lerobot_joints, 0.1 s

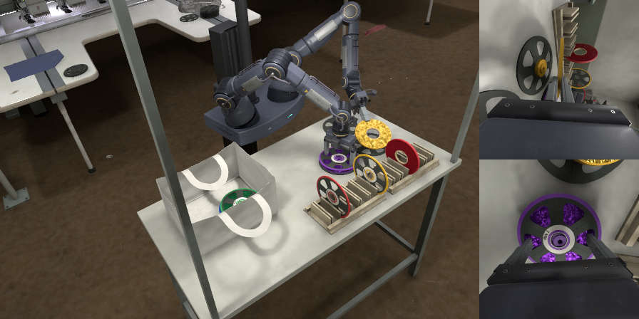R joints -20 59 -2 80 -22 50 -60, 530 -28 2, 0 0 -100, 100 8 0, 109. L joints 46 43 25 123 -59 -36 76, 512 192 63, 77 -53 -36, 30 -20 93, 6. Torso joints 521. Base. Camera 1232 -1085 1051, -62 47 -63, 67 73 -11
{"right_j1.pos": -20.4, "right_j2.pos": 59.0, "right_j3.pos": -2.3, "right_j4.pos": 79.9, "right_j5.pos": -22.2, "right_j6.pos": 50.0, "right_j7.pos": -59.5, "right_grip.pos": 99, "left_j1.pos": 46.2, "left_j2.pos": 43.5, "left_j3.pos": 25.2, "left_j4.pos": 123.2, "left_j5.pos": -59.3, "left_j6.pos": -35.9, "left_j7.pos": 76.0, "left_grip.pos": 6, "t1.pos": 520.8, "forward.pos": 0.0, "left.pos": 0.0, "turn_left.pos": 0.0}

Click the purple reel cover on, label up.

{"right_j1.pos": -20.5, "right_j2.pos": 59.1, "right_j3.pos": -2.3, "right_j4.pos": 79.9, "right_j5.pos": -22.3, "right_j6.pos": 49.9, "right_j7.pos": -59.5, "right_grip.pos": 82, "left_j1.pos": 46.3, "left_j2.pos": 43.6, "left_j3.pos": 25.3, "left_j4.pos": 123.3, "left_j5.pos": -59.3, "left_j6.pos": -36.0, "left_j7.pos": 76.0, "left_grip.pos": 6, "t1.pos": 520.9, "forward.pos": 0.0, "left.pos": 0.0, "turn_left.pos": 0.0}
